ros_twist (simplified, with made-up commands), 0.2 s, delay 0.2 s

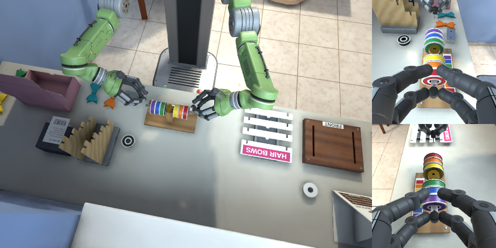R 604 -66 195, 1 79 -62, 100 0 1, 9, tips 19 -13 147, 18 13 147, -18 13 147, -18 -13 147. L 606 151 194, -1 -79 -61, -100 0 1, 4, tips 18 10 145, 18 -9 145, -18 -13 146, -18 13 146. Base. Camera 997 173 1013, -36 -6 -93, -18 98 1

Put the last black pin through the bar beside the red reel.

right_twist: {linear: {x: 0.003, y: 0.061, z: -0.050}, angular: {x: 0.00, y: 0.00, z: 0.00}}
right_gripper: {position: 0.010}
right_thumb: {thumb_x: 0.000, thumb_y: 0.000, thumb_z: 0.000}
right_index: {index_x: 0.000, index_y: 0.000, index_z: 0.000}
right_middle: {middle_x: 0.000, middle_y: 0.000, middle_z: 0.000}
right_ring: {ring_x: 0.000, ring_y: 0.000, ring_z: 0.000}
left_twist: {linear: {x: -0.002, y: -0.064, z: -0.037}, angular: {x: 0.01, y: -0.02, z: 0.00}}
left_gripper: {position: 0.004}
left_thumb: {thumb_x: 0.000, thumb_y: 0.000, thumb_z: 0.000}
left_index: {index_x: 0.000, index_y: 0.000, index_z: 0.000}
left_middle: {middle_x: 0.000, middle_y: 0.000, middle_z: 0.000}
left_ring: {ring_x: 0.000, ring_y: 0.000, ring_z: 0.000}
cmd_vel: {linear: {x: 0.000, y: 0.000}, angular: {z: 0.00}}
